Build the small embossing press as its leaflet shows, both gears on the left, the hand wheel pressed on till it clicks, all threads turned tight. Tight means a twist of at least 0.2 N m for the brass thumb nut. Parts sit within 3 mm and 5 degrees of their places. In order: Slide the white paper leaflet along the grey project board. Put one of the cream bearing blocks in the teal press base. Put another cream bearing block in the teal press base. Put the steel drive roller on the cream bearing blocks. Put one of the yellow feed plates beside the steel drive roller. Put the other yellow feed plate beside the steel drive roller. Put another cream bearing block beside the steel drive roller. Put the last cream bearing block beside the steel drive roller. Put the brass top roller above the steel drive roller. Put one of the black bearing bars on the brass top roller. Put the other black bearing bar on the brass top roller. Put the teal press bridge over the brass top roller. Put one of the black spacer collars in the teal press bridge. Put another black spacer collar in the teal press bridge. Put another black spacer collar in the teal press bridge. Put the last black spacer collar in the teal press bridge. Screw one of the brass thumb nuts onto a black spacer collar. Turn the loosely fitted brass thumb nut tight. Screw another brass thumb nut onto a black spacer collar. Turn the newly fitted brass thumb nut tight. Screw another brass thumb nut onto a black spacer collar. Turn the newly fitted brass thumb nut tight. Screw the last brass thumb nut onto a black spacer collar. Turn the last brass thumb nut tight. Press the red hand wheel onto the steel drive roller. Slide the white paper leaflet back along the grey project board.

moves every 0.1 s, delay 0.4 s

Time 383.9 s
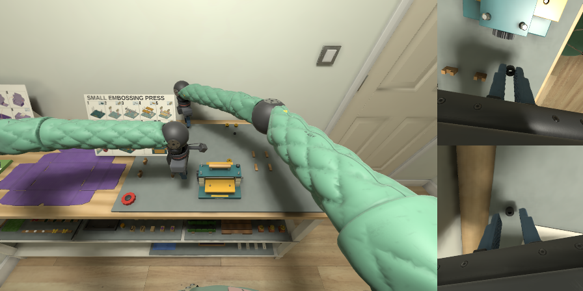C545 R454656451500600500543500410030e543579362 L468639348500600500501500400014e346570325

L504505498
hold
hold
hold
hold
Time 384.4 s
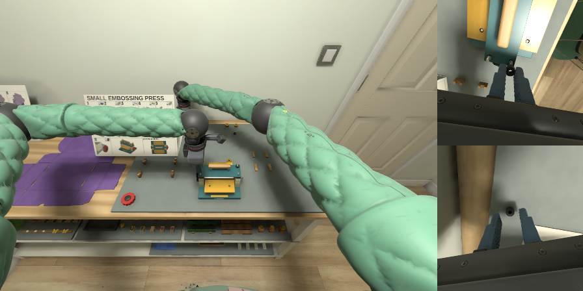C545 R453656451500600500543500410030e542579362 L482631348500600500501500400014e358568336

hold
L501500499
L501502499
L501504499
L501504499
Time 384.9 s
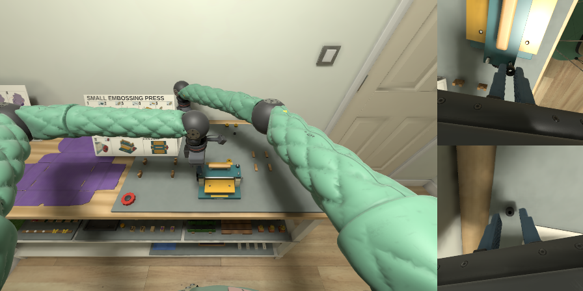C545 R453656451500600500543500410030e543579362 L482632348500600500501500400014e358569336

L501504499
L501504499
L501504499
R502498498 L501498499
hold
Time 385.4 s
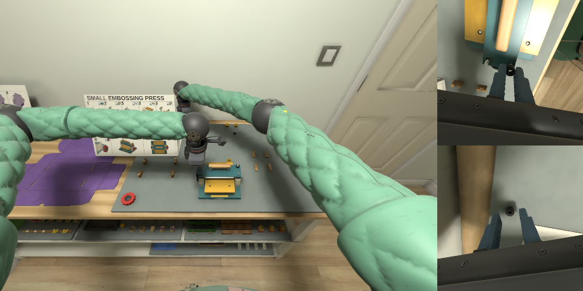C545 R453656451500600500543500410030e543579362 L482634348500600500501500400014e359570336

hold
hold
hold
hold
hold
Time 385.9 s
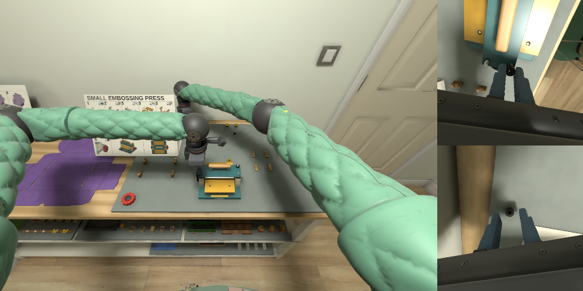C545 R453656451500600500543500410030e543579362 L482634348500600500501500400014e359570336

L502500499
L502501499
R501498498 L501502499
L501502499
L501502499
L501502499
L501502499
L502502499
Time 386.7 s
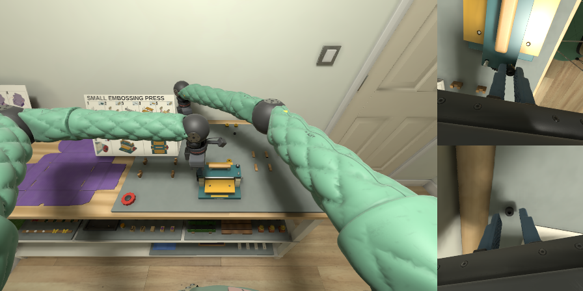C545 R453656451500600500543500410030e543579362 L482635348500600500501500400014e359570336

L502502499
L501502499
L501502499
L501502499
hold
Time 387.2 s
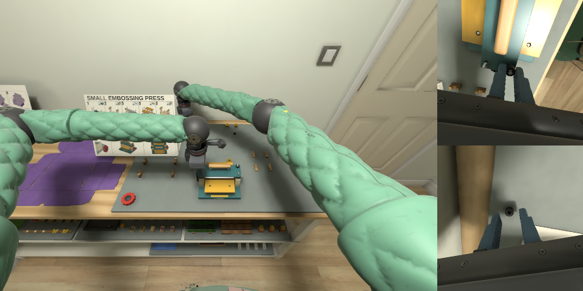C545 R453656451500600500543500410030e543579362 L482637348500600500501500400014e359571336

L502502499
hold
L501502499
L502502499
L502501498
L501501498
hold
L500502499
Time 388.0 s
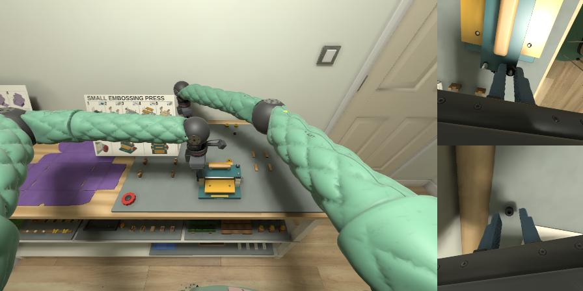C545 R453656451500600500543500410030e543580362 L482638348500600500500500400014e359572336

hold
L501501500
hold
hold
L502502500
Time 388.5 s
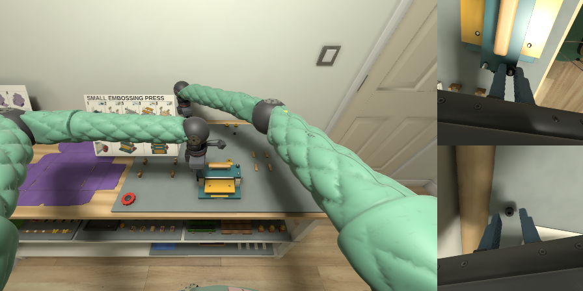C545 R453656451500600500543500410030e543580362 L482638348500600500500500400014e359572336

L503502500
hold
L503501499
L503501498
hold
L503502497
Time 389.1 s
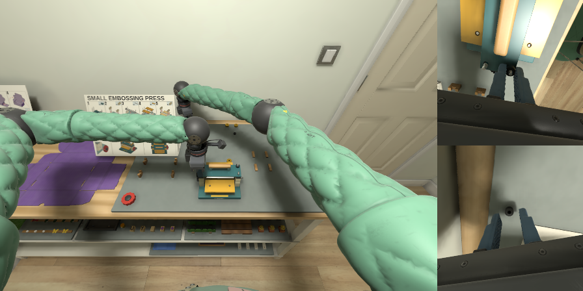C545 R453656451500600500543500410030e543580362 L482638348500600500500500400014e359572336

L502501497
L501501496
L501501497
L500502497
L499502498
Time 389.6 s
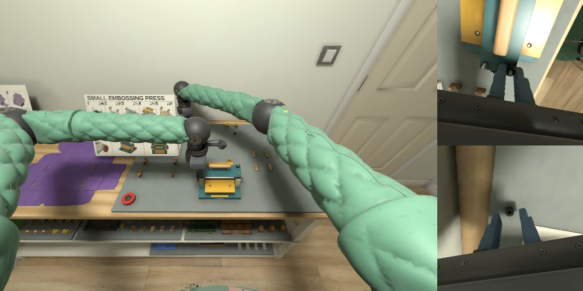C545 R454656451500600500543500410030e543580362 L483638348499600500501500400014e360572336

L499501499
L499501500
L500500498
L501501498
L501502498
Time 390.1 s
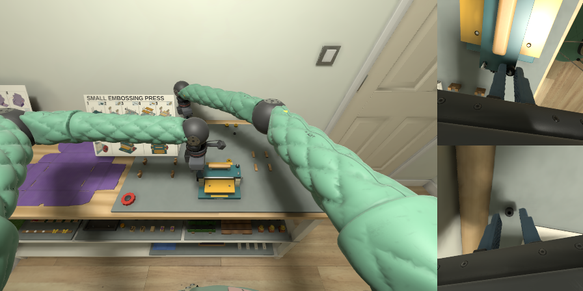C545 R453656451500600500543500410030e543579362 L482638348500600500501500400014e358572335

L501501498500500500500
L501501499
L501502499
L501503499500500500500
hold
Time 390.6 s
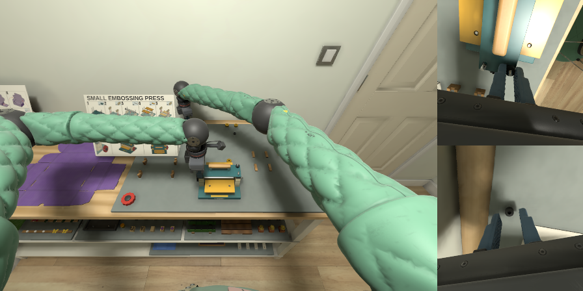C545 R453656451500600500543500410030e543579362 L482639348500600500501500400014e358573335

hold
L502503499
hold
L501502499
hold
L502501499
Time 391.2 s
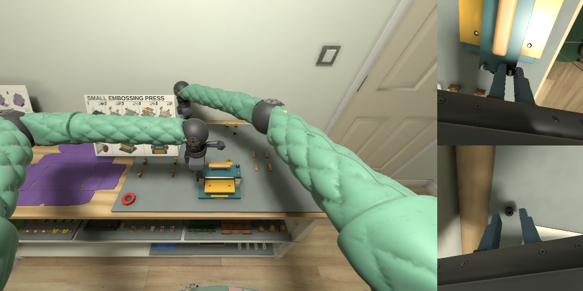C545 R453656451500600500543500410030e543580362 L482639348501600500500500400014e358573335

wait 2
L501501498
L501501497
L500502498
hold
L499501499
L499501500500500500500
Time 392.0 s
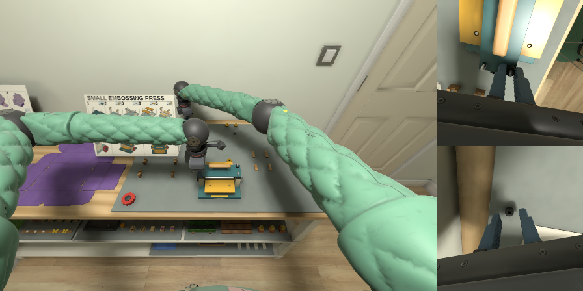C545 R453656451500600500543500410030e543579362 L482639348501600500500500400014e358573335

hold
L501502500
L501502501
hold
L502501500
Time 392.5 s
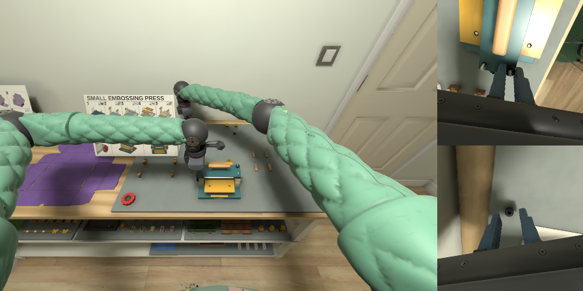C545 R453656451500600500543500410030e543579362 L482639348501600500500500400014e357573335

L503501500
L503501499
L503502498
L503501497
L503501496
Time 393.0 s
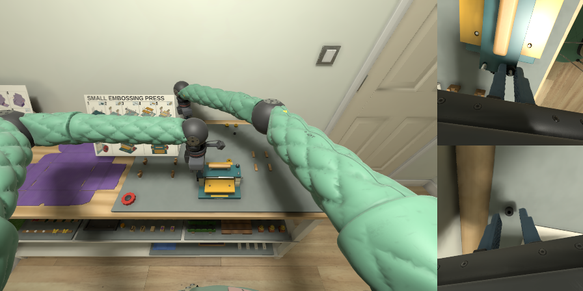C545 R453656451500600500543500410030e543580362 L482639348501600500500500400014e358573335

L502501496
L501501495
hold
L500501495
L500502495
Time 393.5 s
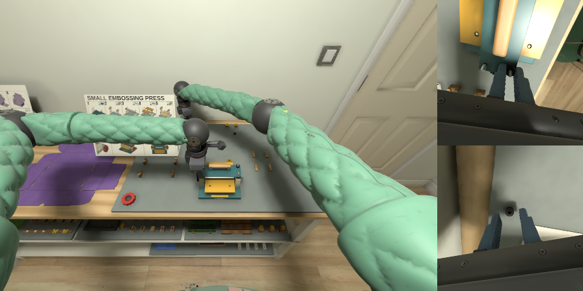C545 R453656451500600500543500410030e543579362 L483639348501600501501501400014e359573335

L499502495
L499501496
L499502497
L500502499
L501502500
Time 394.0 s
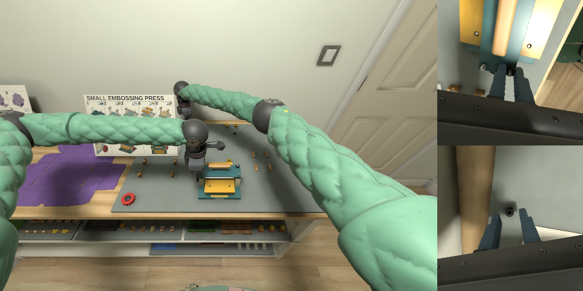C545 R453656451500600500543500410030e543579362 L482639347501600501501501400014e358573334

L502502501
L503502502
hold
hold
L502501500
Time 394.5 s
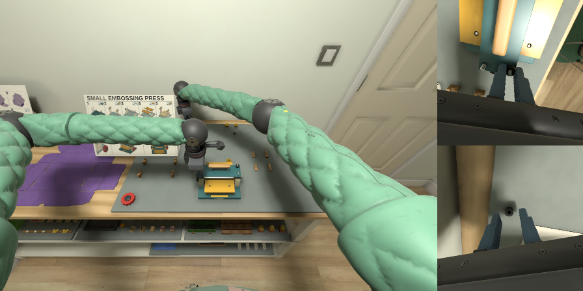C545 R453656451500600500543500410030e543579362 L482639348501600501500500400014e357574335

hold
L501501501
L501501502
L501501503
hold
L501501502501500500500
L501499499500500500500
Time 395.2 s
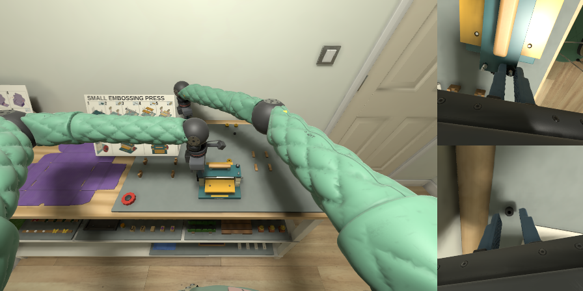C545 R453656451500600500543500410030e543580362 L482639348501600500500500400014e358574335

hold
R502498498
hold
L501499500
R500500498
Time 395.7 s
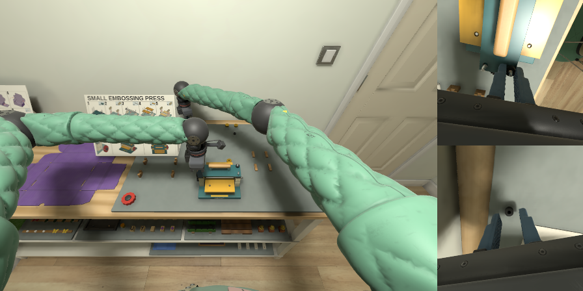C545 R453656451500600500543500410030e543580363 L482639349501600499500499400014e358574335

R501505499
R501510498
R501513498
R501511498
R501506499
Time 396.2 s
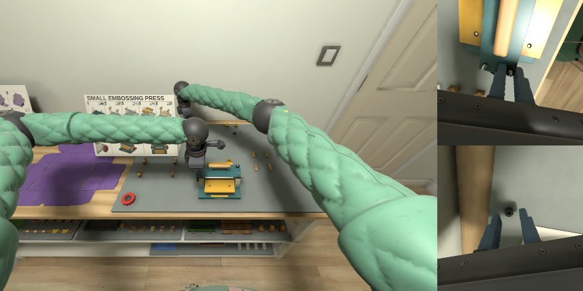C545 R453656451500600500543500410030e543580362 L482639348501600499500499400014e358574335

R502501499500500500470 L501499500501500500510
hold
hold
L501499499
hold
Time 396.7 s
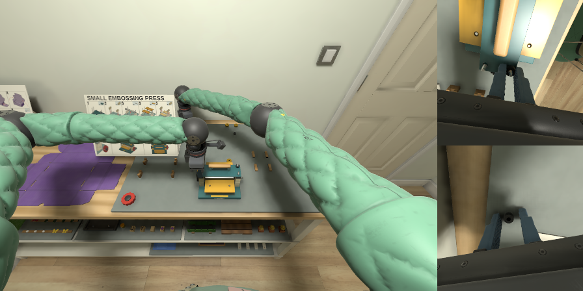C545 R453662451500600500543500410030e541582361 L482639348501600499500499400014e358574335

hold
R501494499 L501495499
R503485499 L501487499
R511478502500499500500 L497477502500497500500
R529476507500496500500 L487468508500492501500
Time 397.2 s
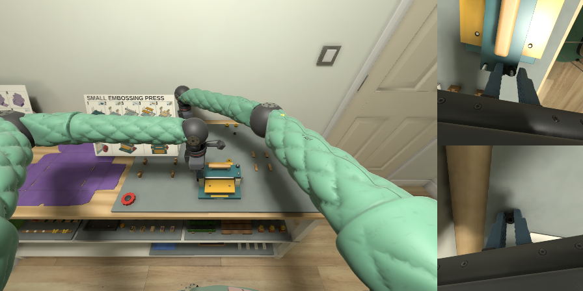C545 R453662451500600500543499410014e542582361 L482639348501600499500499400024e358574335

R546478509500493501500 L474468517500485501500
R559478507500491501500 L461480526500478500500
R560479495500490500500 L451492533500473500506e463493467
R549480473500490500500 L447499534500472501500e467495468
R540480453500489500500 L446498535501471501500e472496470
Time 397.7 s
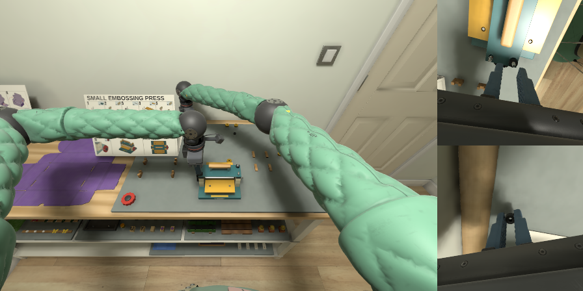C545 R458656452501600500545500411014e547579363 L480631350501600500505499400024e356570334

R530481442499490500500 L451498532501472501500e477500474
R525482437499490500500 L456498529501475501500e482499479
R522483436498491500500 L468499521500482501500
R522484437498491500500 L481499513500489501500
R523484436499491500500 L492499506
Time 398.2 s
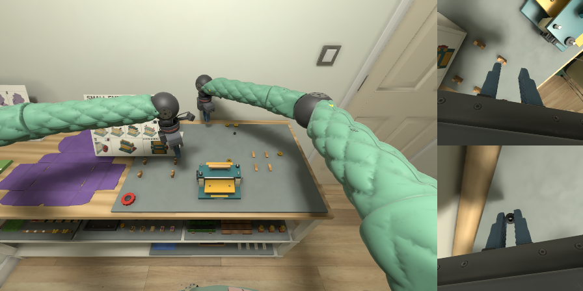C545 R484646445500600501559501420014e581574363 L456626366501600500548500412030e339565318

R523484436499491500500
R523483437499491499500
R522483436499491499500
R522483436499491500500e531493485
R522483436498491500500
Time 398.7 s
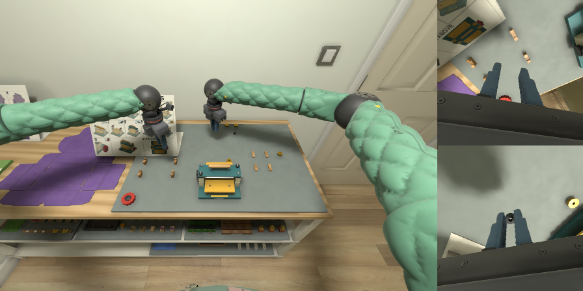C545 R496637414500600501572501431014e610571357 L440626376500600500571500430030e333564311

R523483437498491500500
R523484436499491500500
R522484438499491500500
R521489440499491500500e522496484
R518502450499492499500
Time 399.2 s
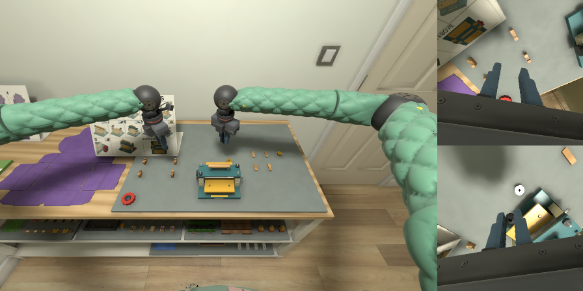C545 R507629383500600501582501443014e629567348 L440626376500600500571501429030e332564311

R513514462499495500500
R507522480499498500500
R502520493500499500500
R501511499
hold
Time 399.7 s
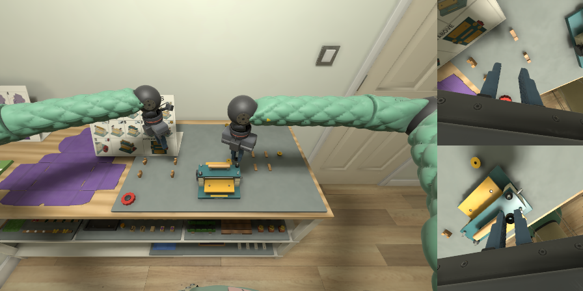C545 R518624354500600501590500456014e643565339 L440626376500600500571501429030e332564311

R501499498
hold
hold
hold
R501500500
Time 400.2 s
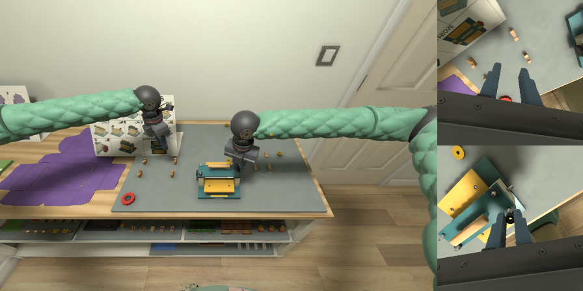C545 R520632349500600500591500458014e645569337 L440626376500600500571500429030e332564311

R501502501
R501504500
R501504500
R501504500
R501504499
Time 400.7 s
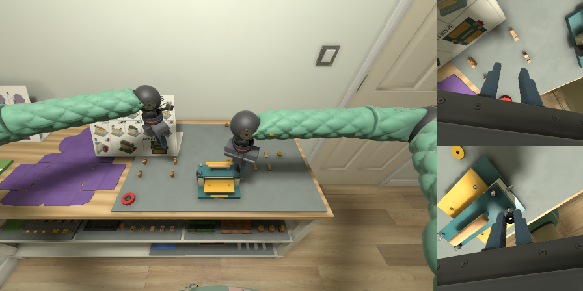C545 R520632349500600500591500458014e645569337 L440626376500600500571501429030e332564311

R501504499
R501504499
R501499499
hold
hold
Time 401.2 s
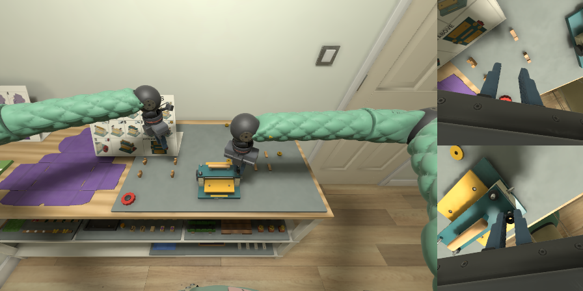C545 R520634349500600500591500458014e644571337 L440626376500600500571501429030e332564311

hold
hold
hold
hold
R501498499
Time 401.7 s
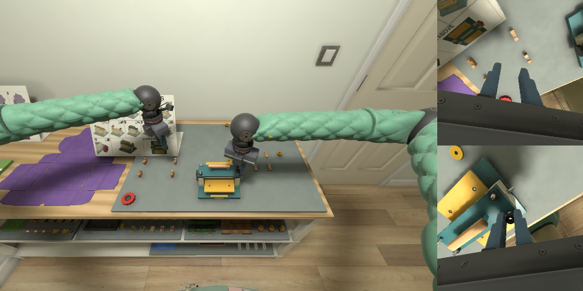C545 R520634349500600500591500458014e645571337 L440626376500600500571501429030e332564311

R501497499
R501497500
hold
R501500499
R501502499
R501504499
R501505499
hold
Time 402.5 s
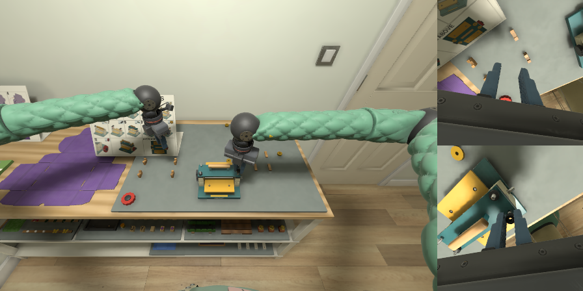C545 R520634349500600500591500458014e645571337 L440626376500600500571501429030e332564311

hold
hold
R501504498 L508500504
R501508498 L517503510
R502508498 L531507520
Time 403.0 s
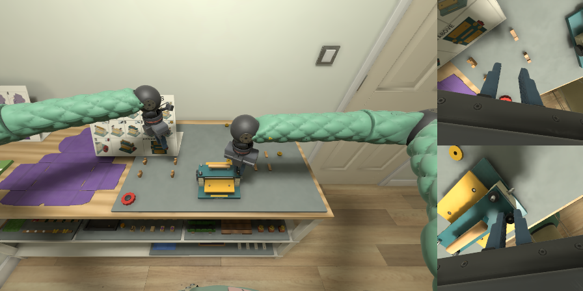C545 R520636349500600500591500458014e645572337 L440626376500600500571501429030e332564311

R502505498499500500510 L540511527
L548513532e545511545
L550513534e548510544
L550512535e551511542
L550513535e553514539
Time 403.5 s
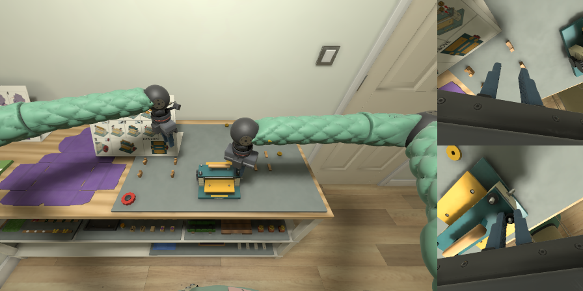C545 R520638350500600501591500458014e645574337 L448628382500600500571500429030e338566318

L550513534e554513536
R500497499 L550513535e556512534
R500489499 L549513535e557511531
R502480500500498500500 L550513535e559513528
R509474506500488500500 L550513535e560512525
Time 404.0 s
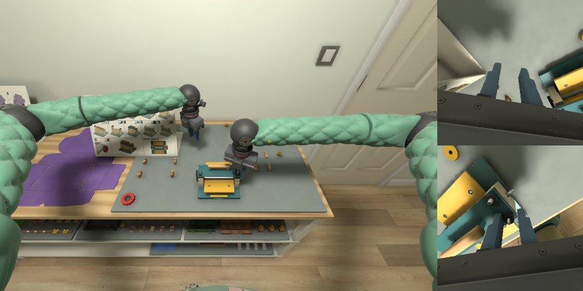C545 R520639349500600500591500458024e644574336 L473636400499600500571500429030e360570338

R518475513500477500500 L549513535e563512523
R527488520500466500500 L549513535e564510520
R532503524500458500500 L548513534
R536512527500453500500e522496480 L545513532
R535513527500453500515e519496482 L537513527
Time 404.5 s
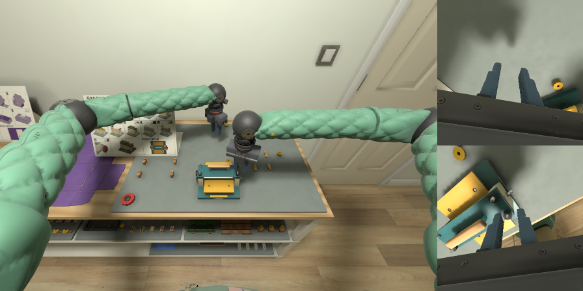C545 R522631351500600500595500469024e645570335 L499644419499600500571500429030e388575353

R535513528501453500500e518497482 L524514518501500499500
R534514527501453500500e515499484 L511515509
R535513527500453500500e514499485 L501511503
R535513527500452500500e511500487 L499504500
R536513527501453500500e510499488
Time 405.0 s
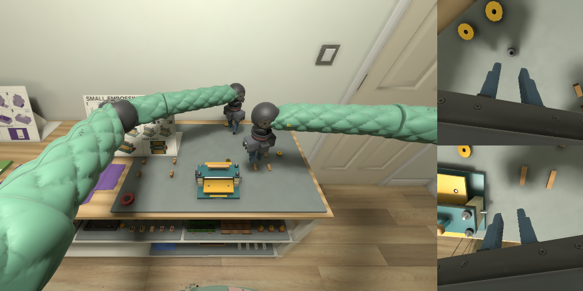C545 R538635364500600499591500542034e656564326 L520652435499600499571500429030e416579361

R537514527501453500500
R535513527500454500500
R536513528500453500500
R534513527501454500500
R533513525501456500500e500502499
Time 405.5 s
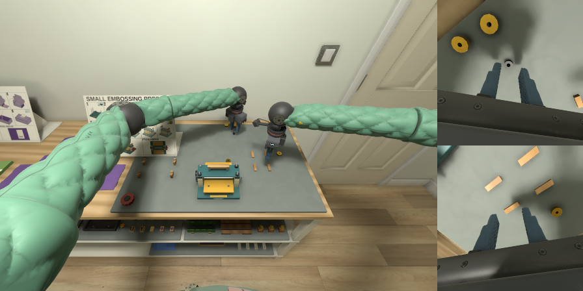C545 R557643378500600500530500595039e664563317 L522656436500600500571500429030e421581361

R525514519501465499500e498503502
R514517510500480499500e496506505
R505515503500491500500e495508506
R501507501
hold
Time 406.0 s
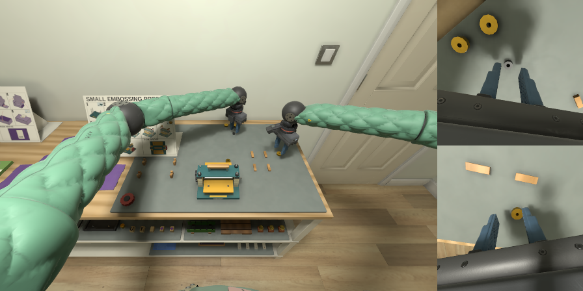C545 R575651393500600500453500588039e668563312 L522656436500600500571500429030e420582361

hold
hold
hold
hold
R497498499 L498499499
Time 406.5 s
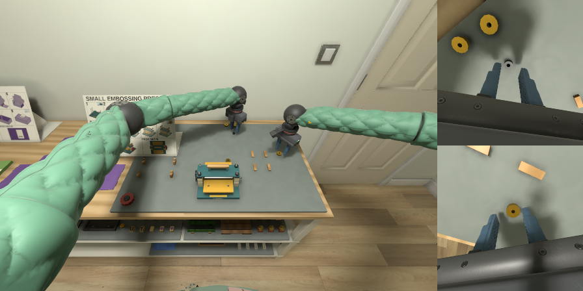C545 R577655395500600500442500581039e667564313 L522656436500600500571500429030e420581361

R496498498 L497499499
hold
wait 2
L499503499
L498509499
L498513499
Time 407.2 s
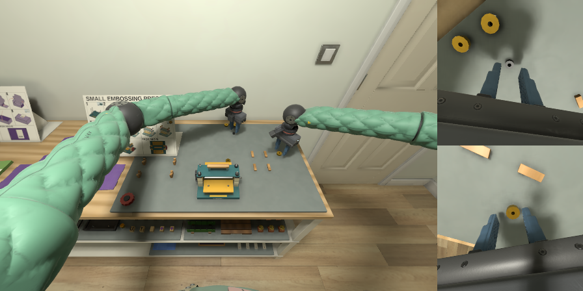C545 R577655394500600500442500582039e667564313 L521656436500600500571500429030e420581361

L499511500
L499507499
L499502499500500500470
hold
hold
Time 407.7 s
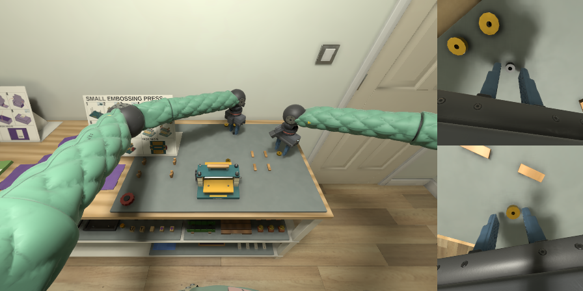C545 R577655394500600500442500582039e667564313 L521660437500600500571500429030e420583361

hold
L499497498
L499489497
L496480493500501500500
L488474479500505500500e484490500
L479474463500510500500e466488496
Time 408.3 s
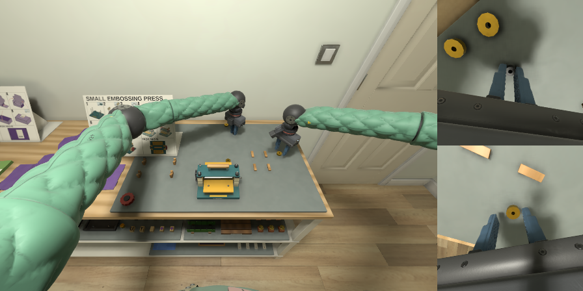C545 R577655394500600500442500582039e667564313 L521662437500600500571500429014e421584360

L473475451500513499500e457491493
L470477444499514500500e454494489
L469479442499514500500e456494488
L470478442499514500500
L470478442499515500500
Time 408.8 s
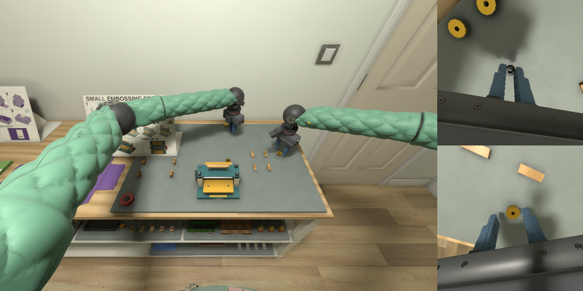C545 R576655394500600500442500582039e667564313 L517653429500600501566501425014e411580360

L469478442499515500500
L468478441499515501500e461491483
L469479442499515501500e464490483
L469478442499515500500e466488482
L469479442499514500500
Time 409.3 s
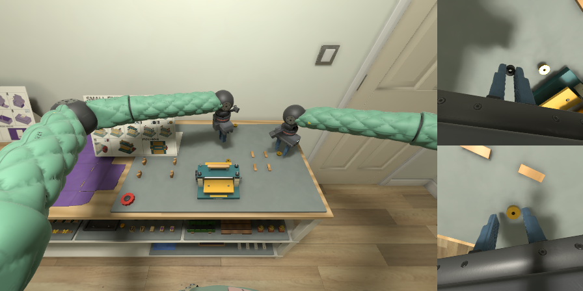C545 R577655394500600500442500582039e668564313 L503642401500600501545501411014e385575353

L473481448499513500500
L477486456499511500500
L484498471499507500500
L492509484499504501500
L497510494
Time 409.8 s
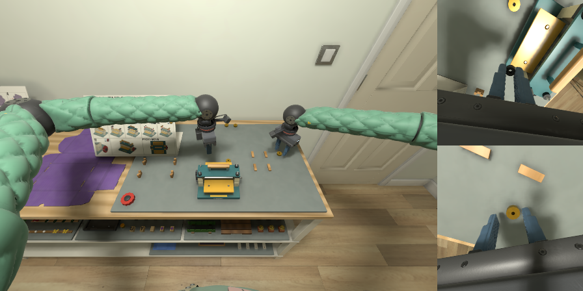C545 R577655395500600500442500582039e668564313 L487632371500600501520501402014e364568342

hold
hold
hold
R499497499
hold
